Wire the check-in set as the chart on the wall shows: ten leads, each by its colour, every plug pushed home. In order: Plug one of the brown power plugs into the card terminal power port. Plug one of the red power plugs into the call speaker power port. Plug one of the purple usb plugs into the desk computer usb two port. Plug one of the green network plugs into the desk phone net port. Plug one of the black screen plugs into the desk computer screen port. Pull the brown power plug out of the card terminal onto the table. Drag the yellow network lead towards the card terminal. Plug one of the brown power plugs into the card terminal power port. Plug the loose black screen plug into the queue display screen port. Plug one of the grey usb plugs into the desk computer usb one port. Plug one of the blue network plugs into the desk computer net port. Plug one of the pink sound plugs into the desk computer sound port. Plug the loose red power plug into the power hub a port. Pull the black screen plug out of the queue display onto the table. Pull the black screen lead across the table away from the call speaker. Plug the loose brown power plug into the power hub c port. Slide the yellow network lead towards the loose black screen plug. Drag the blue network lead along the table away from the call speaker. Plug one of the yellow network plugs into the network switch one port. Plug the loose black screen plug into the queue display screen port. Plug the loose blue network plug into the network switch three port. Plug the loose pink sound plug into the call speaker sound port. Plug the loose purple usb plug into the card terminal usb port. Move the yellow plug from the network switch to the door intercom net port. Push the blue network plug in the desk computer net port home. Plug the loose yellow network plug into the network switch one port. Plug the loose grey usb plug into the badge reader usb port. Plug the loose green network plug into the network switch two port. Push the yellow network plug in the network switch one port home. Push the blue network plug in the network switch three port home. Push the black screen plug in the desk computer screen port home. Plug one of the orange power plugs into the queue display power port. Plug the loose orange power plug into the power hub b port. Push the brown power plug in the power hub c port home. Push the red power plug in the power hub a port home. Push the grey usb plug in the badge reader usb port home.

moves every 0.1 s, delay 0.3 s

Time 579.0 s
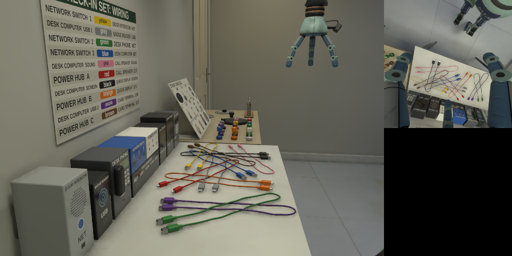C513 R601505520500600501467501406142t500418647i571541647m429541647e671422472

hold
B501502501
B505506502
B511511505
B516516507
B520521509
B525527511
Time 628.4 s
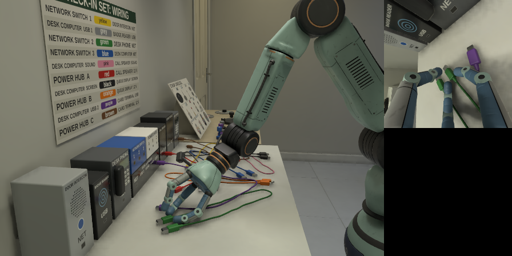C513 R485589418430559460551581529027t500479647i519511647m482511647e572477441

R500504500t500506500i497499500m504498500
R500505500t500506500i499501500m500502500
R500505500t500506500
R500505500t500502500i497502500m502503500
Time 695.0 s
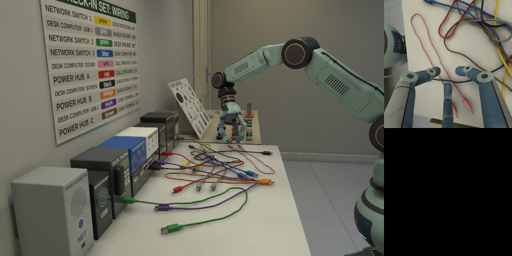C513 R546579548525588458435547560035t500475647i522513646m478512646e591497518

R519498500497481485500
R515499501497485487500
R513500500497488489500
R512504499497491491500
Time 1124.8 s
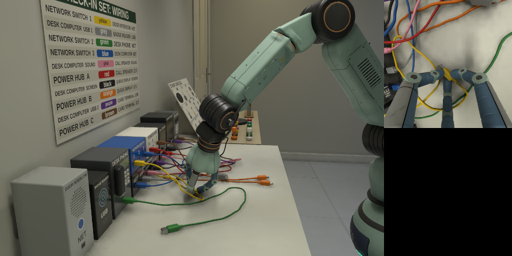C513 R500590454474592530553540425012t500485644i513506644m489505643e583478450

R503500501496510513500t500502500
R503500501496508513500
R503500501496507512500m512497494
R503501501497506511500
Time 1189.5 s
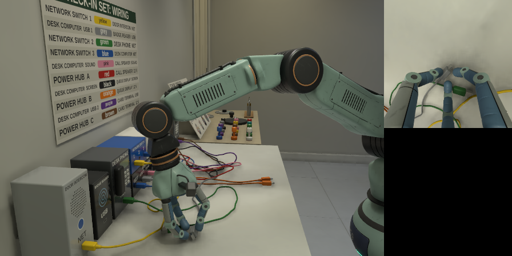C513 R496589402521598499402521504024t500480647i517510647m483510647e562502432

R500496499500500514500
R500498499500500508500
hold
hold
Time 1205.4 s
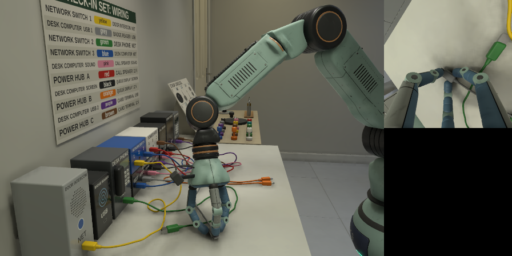C513 R509590402509591460481541589019t500483646i515508647m484509647e574485446

R499502503482501496500t500504500m500501499
R499503503482500496500t500504500m500501500
R499504503482500496500t500504500i500501500
R499505503484500497500t500504500
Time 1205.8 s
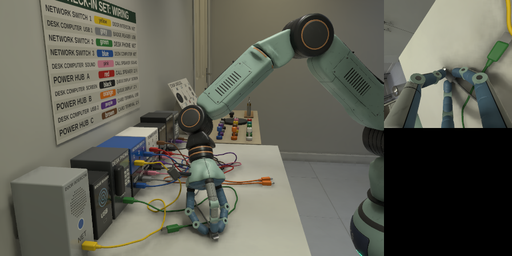C513 R509590403514574434485567573016t500489646i516509646m484509646e570490451

R500505502489500498500t500504500
R500505501495500499500t500500499i499501500m501501500
R500505499t500504497i493499497m507498497
R501505499t500509495i488496495m513496494
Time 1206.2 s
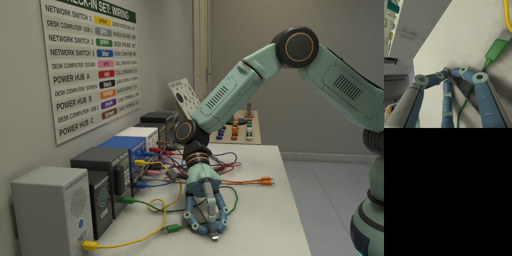C513 R509591404517560422487580558012t500493647i516507646m484507646e564496455

R501504499t500512494i485494493m516494492
hold
Rt500511494
hold
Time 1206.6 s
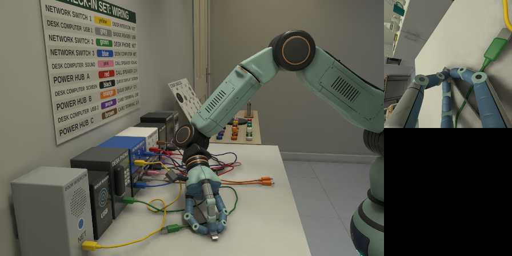C513 R509591404516559421487581557008t500494645i514504645m486504645e563497455

hold
R500499500
R499494500
R497485498
R495478496501501500500
R491478494504509500500
R487482492507517501500
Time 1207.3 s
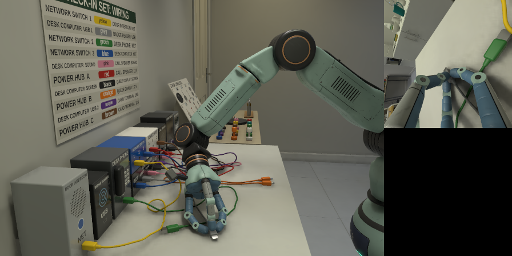C513 R508589404517559421488581557006t500497644i514505645m486505645e564495455

R485487491509523501500
R481490491509527501500
R480494492508528500500
R478497493507530500500
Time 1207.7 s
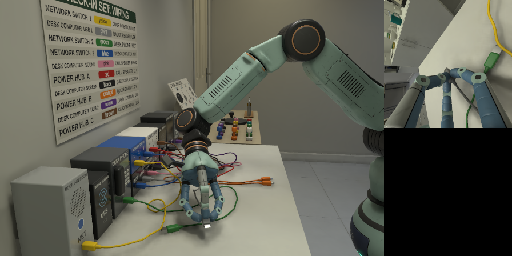C513 R502580401498566425501575566006t500497644i514505645m486505645e572487453

R478500494505530501500
R477501495504530501500
R478502497503530501500
R478503498502531501500
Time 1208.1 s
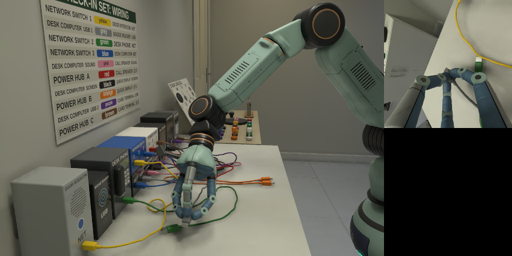C513 R492579398468572439531569566006t500497644i514505645m486505645e580481450

R478504499501531502500
R478505500500530503500
R478506502499531505500
R479506503499530506500i485495492
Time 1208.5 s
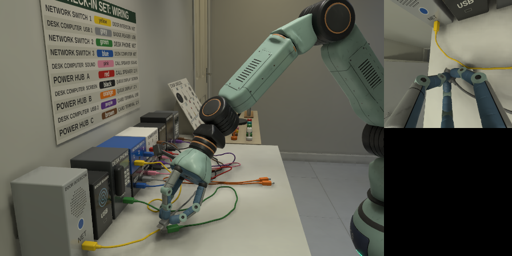C513 R483580398447573457553568550006t500497644i514505645m486506645e581480445

R480506504498528506500
R482507505498527507500
R483506505498525508500
R485505505498522508500
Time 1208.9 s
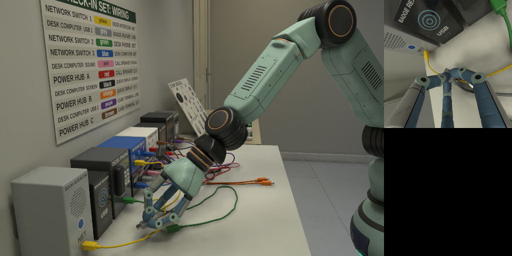C513 R473582400429568484565573522006t500497644i514505645m486506645e577484438

R487505505498518507500
R488505504499514506500
R487505504500508504500
R486504505
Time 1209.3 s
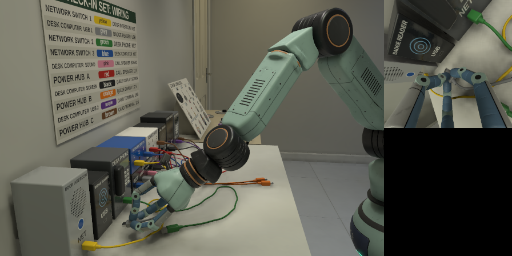C513 R466584403421560508560580496006t500497644i514505645m486506645e572491431

R491502504
R497501501
hold
hold
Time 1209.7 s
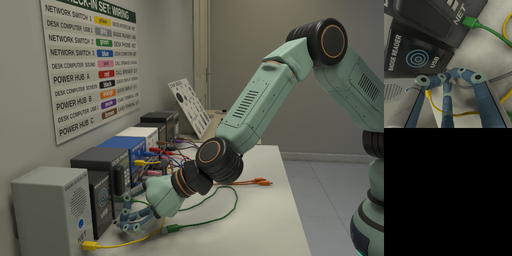C513 R460585406419557515556582490006t500497644i514505645m487506645e569495430

R499498500499504504500
R497496501499507507500
R496496500500506507500
R495498501500505505500
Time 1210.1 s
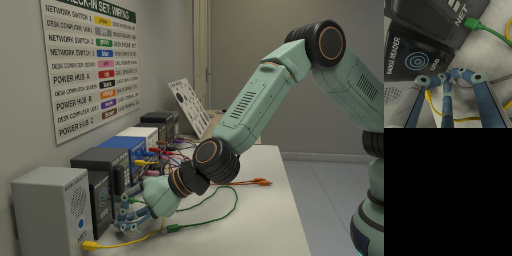C513 R460585406418555517554584488006t500497644i514505645m487506645e569495429

R495501500500503503500
R496503499t500507496m514492492
R496503498
R497503498
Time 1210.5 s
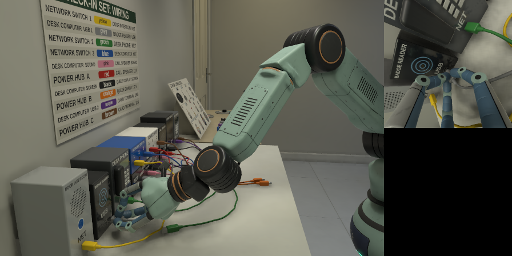C513 R458584406416549523546587484006t500497644i514505645m487506645e567498427

R497502499
R497501500
R497500501
R497500501
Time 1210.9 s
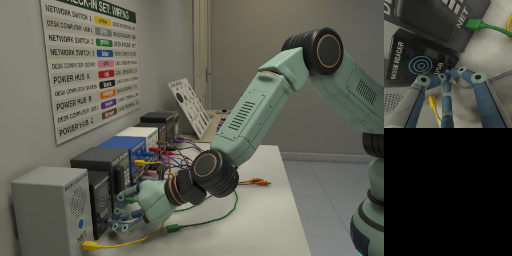C513 R457585405415548523546588484006t500497644i514505645m486505645e566499426

hold
Ri484495491
hold
hold
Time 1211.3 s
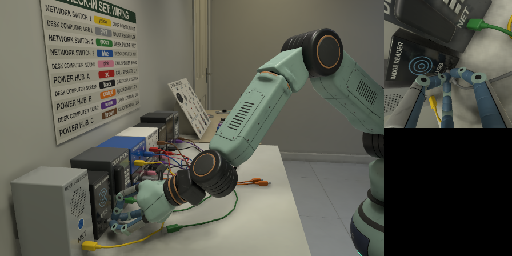C513 R456585406415548523546587484006t500498644i514505645m487506645e566499426

hold
R496500501
R495500501
R494501501
R494501501
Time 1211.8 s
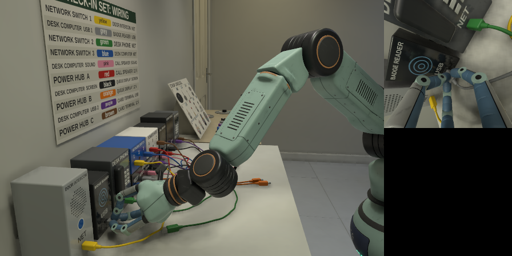C513 R456585406415548523546587484006t500498644i514506645m487506645e566499427

hold
Rt500504498i484494492
hold
hold
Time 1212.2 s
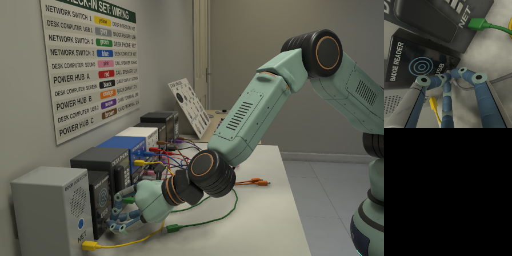C513 R455585406416548523546587484005t500499643i514507645m486505645e566500426

R494501502t500506497i481492490m517491490
R492500502t500511493i476489484m523488485
R492500502i475488483m524488484
R492501502i474488483
R491502502m524488484
R492502502t500507496m524491485
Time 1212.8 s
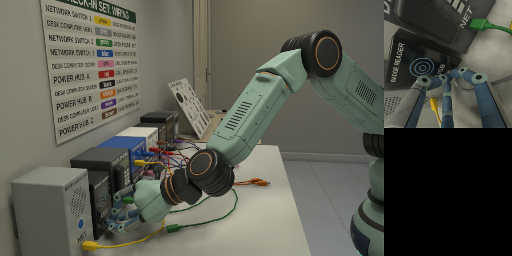C513 R455585406416549523546587484005t500501642i514506644m487505645e565500427

Rt500506496i478491486m523493486
Rt500503498i480493487m519496488
R500503498
R504502499t500498503i486496492m514498493
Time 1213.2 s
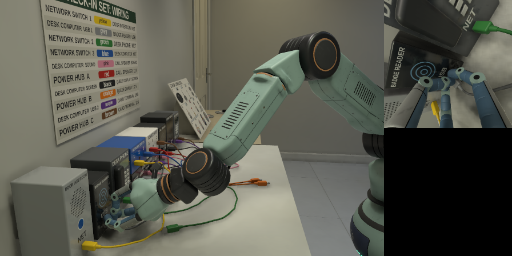C513 R453584407416548523546588484003t500508637i511502643m491499642e565501427

Rt500483513i504507506m496508507
R502500500i503506506m498507506
R500500500t500484512i501504504m500505504
Ri496504502m505503501
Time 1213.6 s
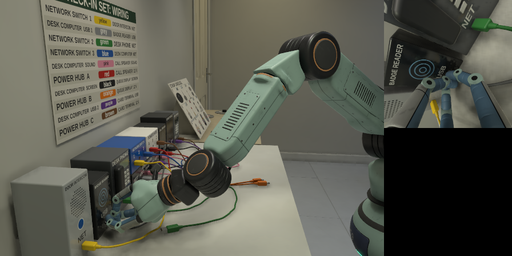C513 R454585406415548523546588484002t500512635i507500643m493499643e565501427

Ri496502501m505501500
Rt500476506i505510500m495507499
Rt500475505i510514500m489510499
Rt500473506
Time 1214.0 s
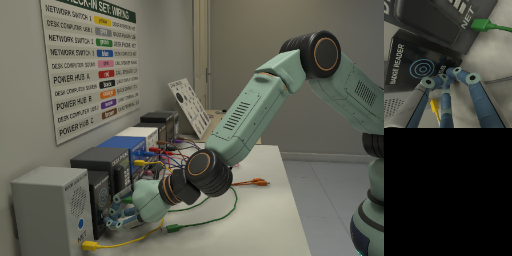C513 R454585406415548523546588484003t500505641i511498647m489500648e565500427

R500500500t500488501m494507500
Rt500491501
Rt500492501
Rt500491502
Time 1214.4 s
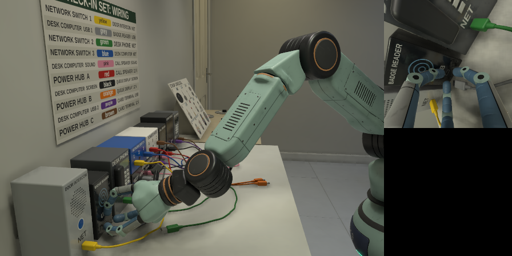C513 R454585406415548523546587484026t500482645i520511647m480510647e565501427

Rt500490503
R499499501t500490503
R499499501
R501498500t500490504
R503498500
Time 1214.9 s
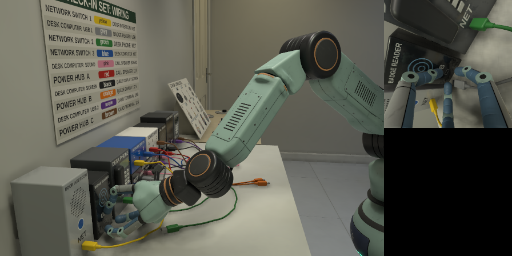C513 R454585406416548523546587484030t500480644i521512647m479512647e565500427

R505497499
R508495499
R511491498
R513488497t500504500
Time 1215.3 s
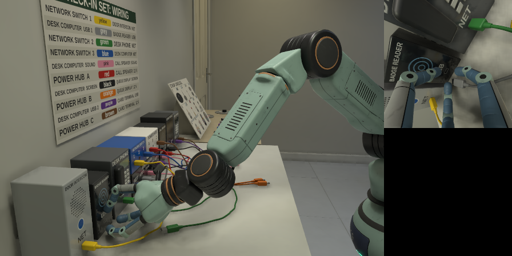C513 R456585406415548523546587484034t500474647i521512647m479512647e566499427

R510489498t500506499
hold
R501499500
hold
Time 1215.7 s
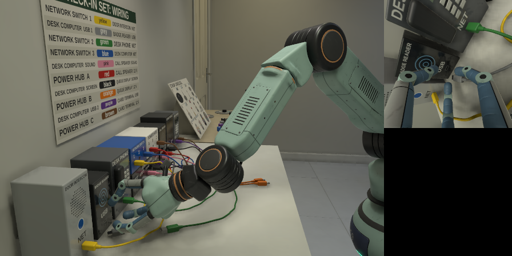C513 R461581405415548523546588484034t500473648i521512647m479512647e570495427

hold
R499501501500496498500
R499503502501489495500
R499505503501485494500
